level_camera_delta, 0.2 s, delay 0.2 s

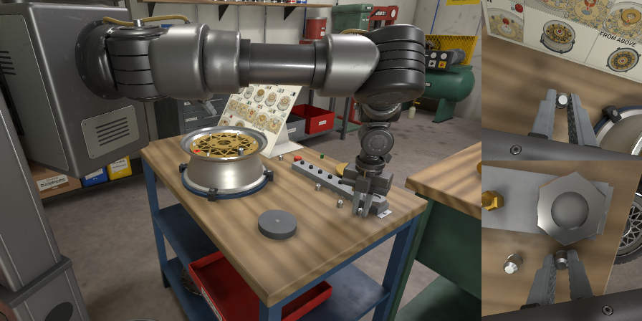R 321 459 648, 0 100 0, 80 0 -59, 16. L -119 318 1126, 45 82 36, 62 0 -79, 16. Base. Camera 477, 0 43 90, 100 1 0

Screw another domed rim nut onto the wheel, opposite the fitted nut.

R500500500500500500484 L503463399500503501484 B500500500
